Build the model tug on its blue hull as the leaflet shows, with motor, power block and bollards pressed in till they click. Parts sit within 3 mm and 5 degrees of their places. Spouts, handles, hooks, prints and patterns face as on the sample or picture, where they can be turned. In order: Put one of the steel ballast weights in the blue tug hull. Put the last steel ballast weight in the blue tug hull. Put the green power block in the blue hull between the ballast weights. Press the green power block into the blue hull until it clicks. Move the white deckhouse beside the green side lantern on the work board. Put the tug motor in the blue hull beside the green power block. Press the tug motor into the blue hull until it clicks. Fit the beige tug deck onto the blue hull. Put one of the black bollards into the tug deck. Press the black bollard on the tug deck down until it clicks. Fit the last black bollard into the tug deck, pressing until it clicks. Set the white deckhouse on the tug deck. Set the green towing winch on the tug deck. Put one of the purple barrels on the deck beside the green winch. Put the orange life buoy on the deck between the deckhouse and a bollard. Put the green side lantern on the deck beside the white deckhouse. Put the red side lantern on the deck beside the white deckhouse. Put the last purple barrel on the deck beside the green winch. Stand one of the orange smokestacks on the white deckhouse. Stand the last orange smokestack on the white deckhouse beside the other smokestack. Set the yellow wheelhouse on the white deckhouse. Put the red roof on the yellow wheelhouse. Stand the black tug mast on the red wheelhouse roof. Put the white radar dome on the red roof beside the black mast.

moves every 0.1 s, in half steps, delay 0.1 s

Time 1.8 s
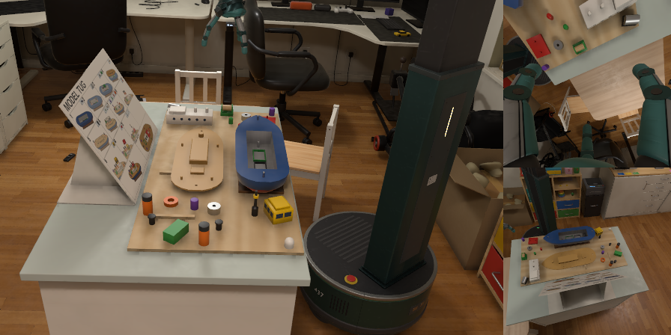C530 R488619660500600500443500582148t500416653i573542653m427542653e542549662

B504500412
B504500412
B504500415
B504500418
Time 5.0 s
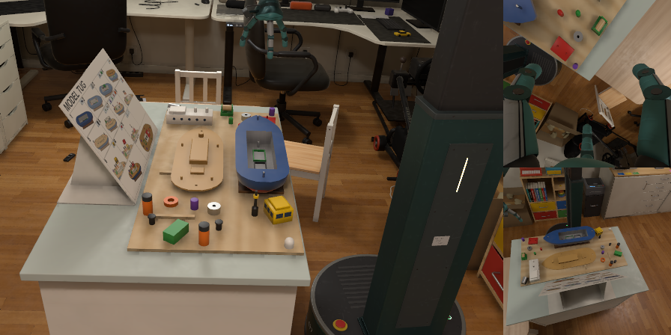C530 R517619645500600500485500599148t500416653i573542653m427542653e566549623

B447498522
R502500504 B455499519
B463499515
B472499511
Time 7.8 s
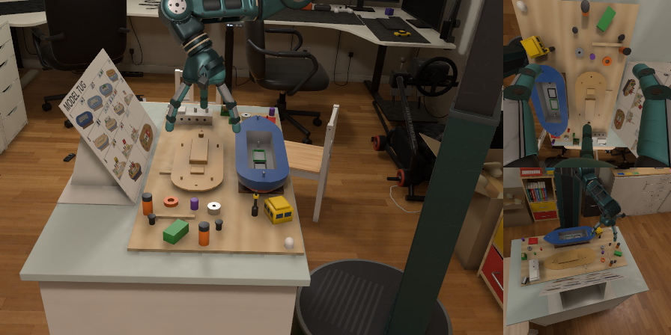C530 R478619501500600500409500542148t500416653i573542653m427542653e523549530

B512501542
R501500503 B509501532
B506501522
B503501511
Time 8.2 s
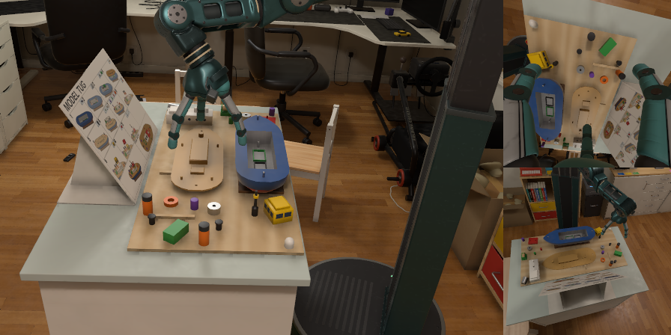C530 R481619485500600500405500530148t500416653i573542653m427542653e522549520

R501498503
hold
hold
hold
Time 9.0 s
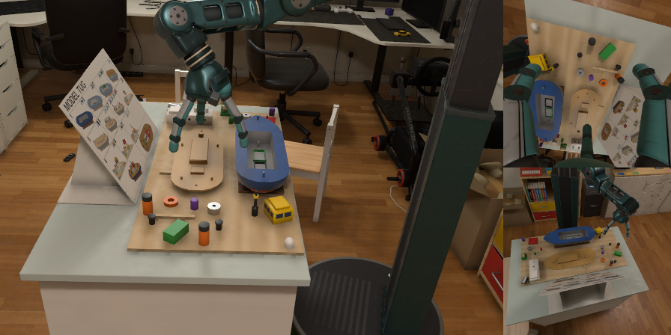C530 R481619483500600500404500528148t500416653i573542653m427542653e522550518

E420500
E401500
E403500
E427500
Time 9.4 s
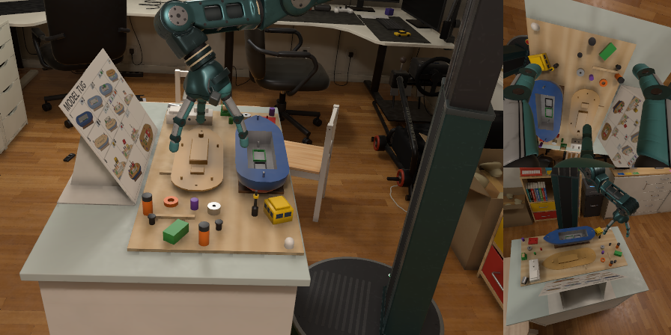C530 R481619483500600500404500528148t500416653i573542653m427542653e522550518

hold
hold
hold
hold
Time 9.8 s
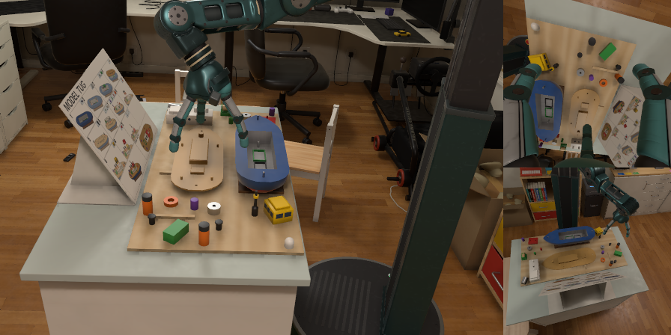C530 R481619483500600500404500528148t500416653i573542653m427542653e522550518

hold
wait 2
R498508502500506502500t500506500i495497500m505497500
R493520505502514504500t500512500i490494500m510494500
R487540513503526506500t500511500i490494500m510494500
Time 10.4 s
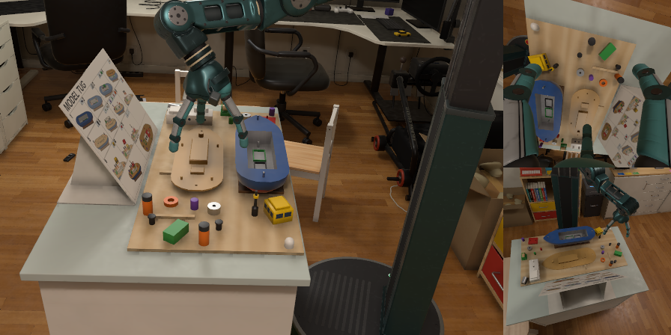C530 R481619483499600500404499530148t500417653i571541653m429541653e522552519

R480554516505538511500t500509500i491495500m509495500
R482572524505550512500t500506500i491495500m509495500
R485580529503560512500t500505500i497498500m503498500
R493582534499566510500t500505500i497498500m503498500
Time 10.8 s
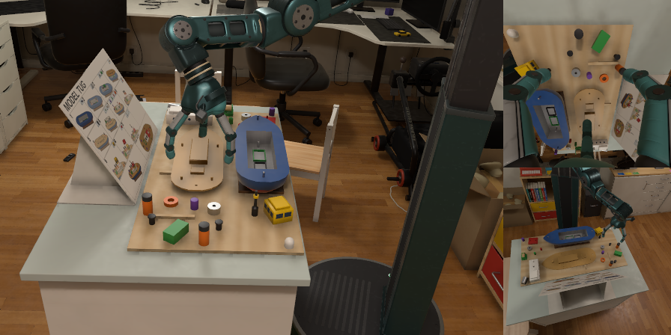C530 R478630487494600504415492552120t500431653i559534653m441534653e525564522

R503576534497568510500t500499500i495497500m505497500
R515570533495568506500t500512501i477487499m523487499
R523562532492566503500t500501500i499499500m501499500
R526550526490560501500t500505500i497498500m503498500
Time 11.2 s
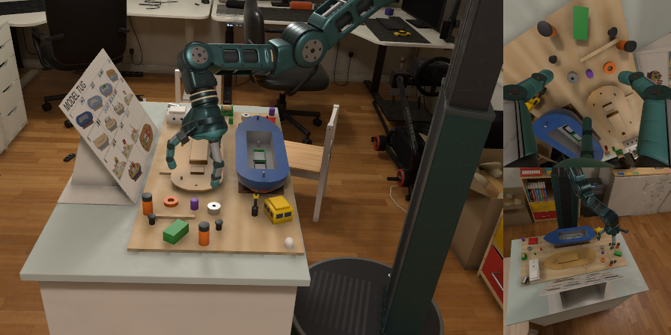C530 R478646493491599507450489586103t500436653i550529653m450529653e535584531

R528540523490552501500t500497499i510506500m490506500
R525530516490540499500
R521524512492528499500i505503499m495503499
R512520505494516499500
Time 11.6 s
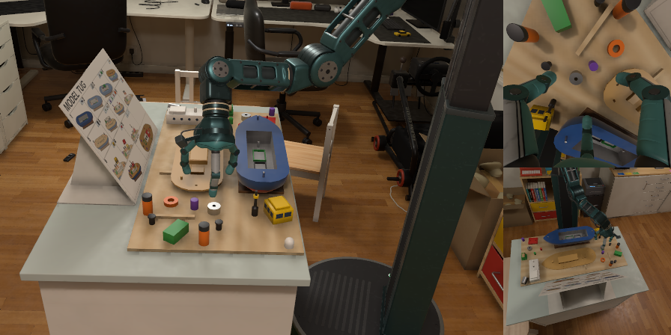C530 R483655498493600503485496599105t500438653i552530653m448530653e546596538

R504520502498506500500
R500514500
hold
hold
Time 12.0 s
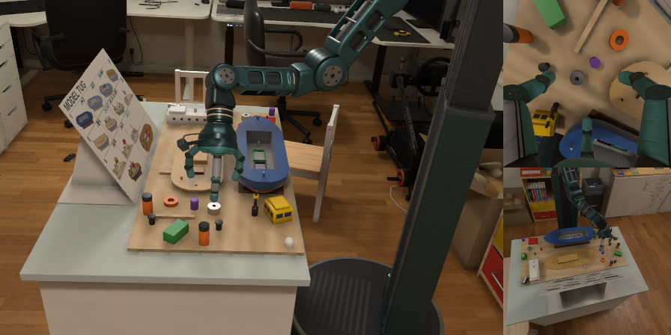C530 R485659499493600501492498600108t500437653i554531652m446531652e549599539

hold
Rt500516500i507504501m519489500
Ri517510497m516491503
Ri523513493m511494504
Ri523513491m510494504
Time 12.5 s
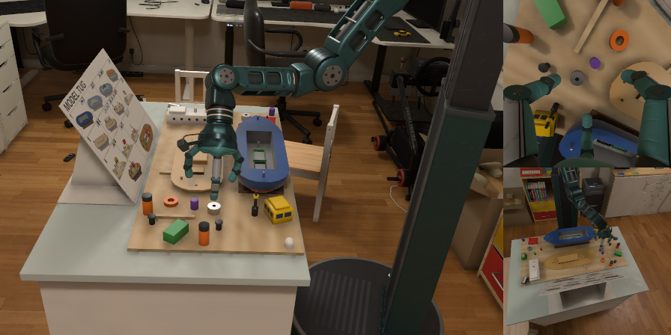C530 R485659499493600501492498600096t500449653i561535653m458524653e549599539

Ri520511491m513492502
Rt500501500i514508493m516491500
Ri511506494m517490498
Ri509505494m517490497
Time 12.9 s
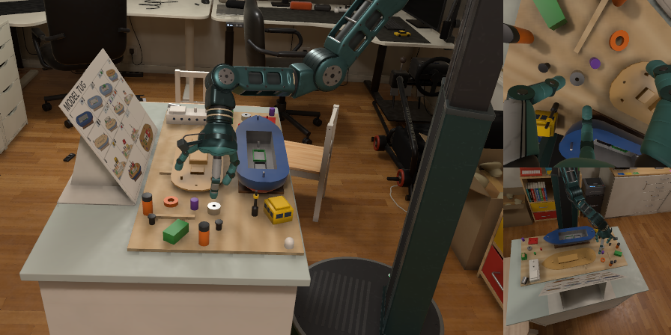C530 R485659499493600501492498600103t500453653i586550642m471517657e549599539

Ri508505494m515491496
Ri507504495
Ri505503496
hold
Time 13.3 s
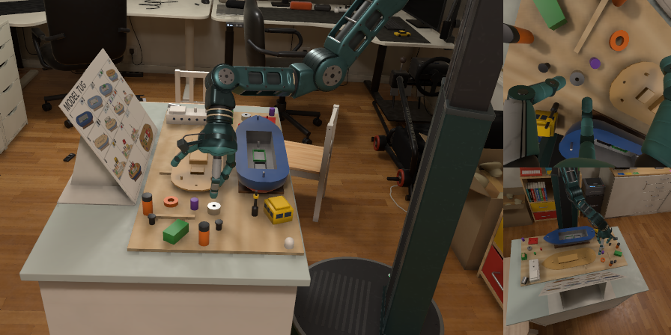C530 R485659499493600501492498600097t500454653i596556636m489506653e549599539

hold
R498508500
R498518500
R498532500
R500544500
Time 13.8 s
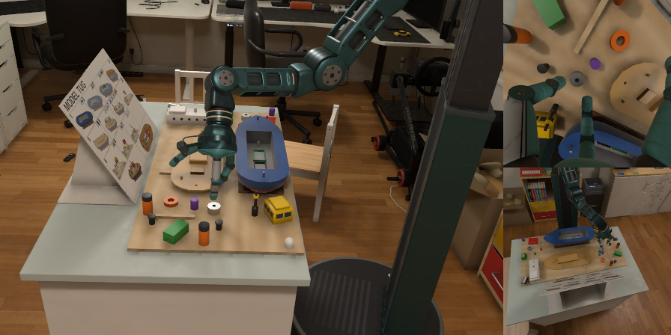C530 R484660499493600501492498600098t500454653i599557634m491505653e548598539

R500550500
R500546500
R498532500
R498518500
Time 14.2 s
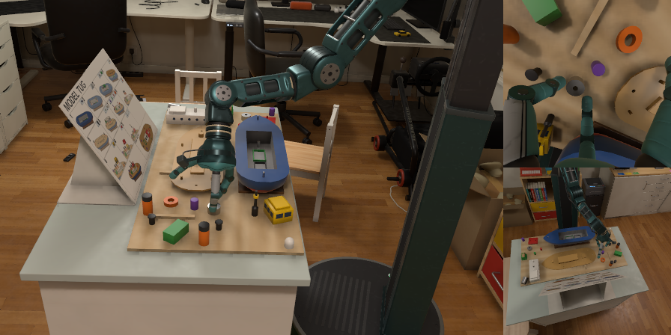C530 R484670499494600502492498600097t500454653i599557634m491505653e547597538

R500508500
hold
hold
R500500500
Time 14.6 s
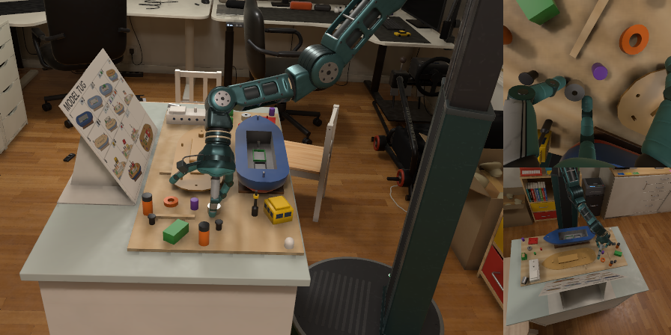C530 R484672499493600501492498600097t500454653i599557634m491505653e546597538

hold
Rt500511500
hold
Rt500511500
Rt500511499
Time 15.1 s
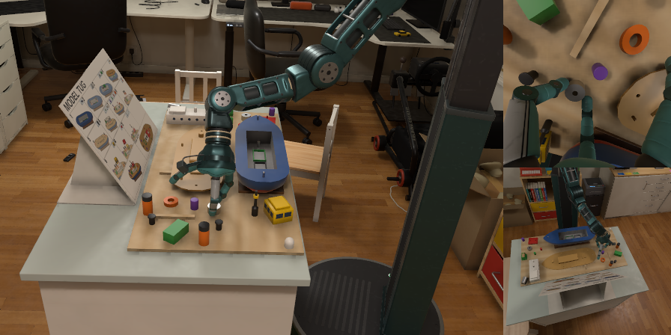C530 R484672499493600501492498600093t500461653i599557634m491505653e546596538

Rt500513498
Rt500514496m502499499
Rt500514495m505497498
Rm508495496
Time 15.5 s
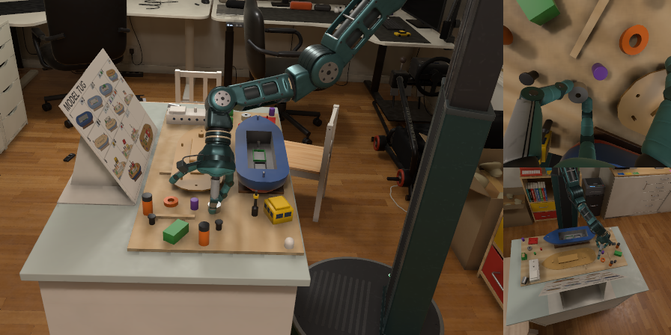C530 R484672499493600501492498600091t500467653i599557634m488507654e546596538

Rt500511496
Rt500509496
hold
hold
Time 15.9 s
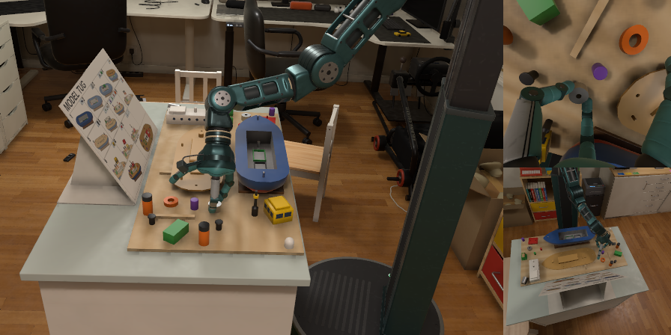C530 R484672499493600501492498600090t500468652i599557634m487507654e546596538

hold
hold
R500492500e502492500
R500474500e502476500
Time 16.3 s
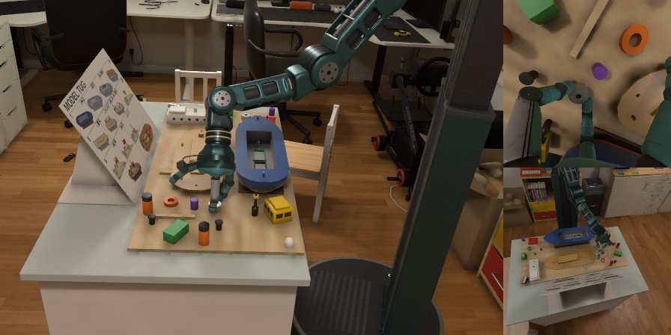C530 R484672499493600501492498600090t500468652i599557634m487507654e546596538

R500456500e502462500
R500446500e504458500
R500446500e504458500
R500452500e502458500
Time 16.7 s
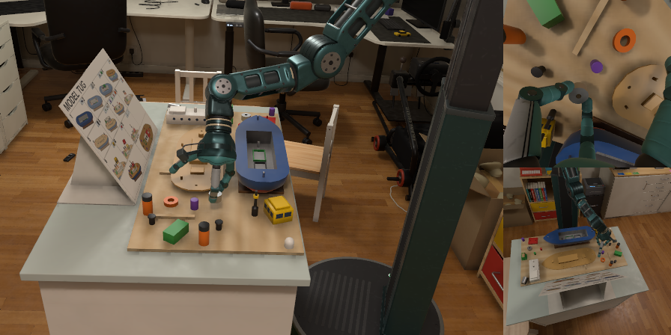C530 R484663499493600501492498600090t500468652i599557634m487507654e547590538

R500464500e498454500
R500482500e496464498
hold
R500500500
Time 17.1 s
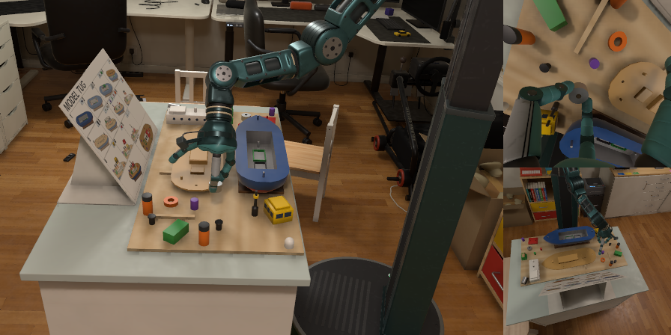C530 R484657499493600501492498600090t500468652i599557634m487507654e546582538

hold
hold
R502490504
R505480512500504500500
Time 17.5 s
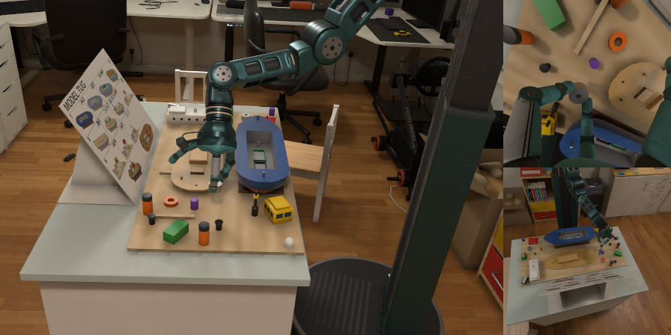C530 R484657499493600501492498600090t500468652i599557634m487507654e546582538

R515474533500514500500
R527474557500528498500
R535480577500546498500
R540484590500560496500
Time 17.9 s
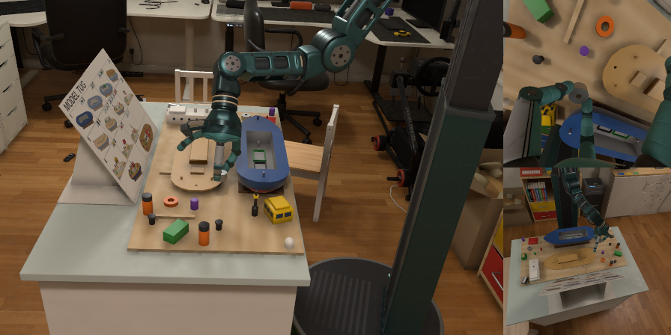C530 R488652507494600502505498600090t500468652i599557634m487507654e553587543

R542490594500568496500
R542492594500568496500
R542494596500568496500
R542494596502570496500
